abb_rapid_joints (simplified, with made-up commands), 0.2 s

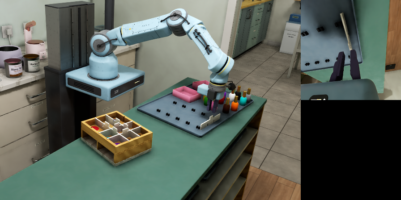R joints -17 64 -51 69 26 81 41, 701 -72 957, 0 0 -100, 99 -15 0, 15. Torso joints 580. Base. Camera 1105 -1252 1524, -47 78 -41, 84 54 7
MoveAbsJ [-16.6,64.3,-50.8,68.5,25.7,80.7,41.1], v10, fine, tool0;
g_MoveTo 15.0;
Set_torso [580.3];
Set_base [0.0,0.0,0.0];

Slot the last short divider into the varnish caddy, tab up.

MoveAbsJ [-16.4,65.2,-50.3,68.8,26.8,79.2,41.2], v80, fine, tool0;
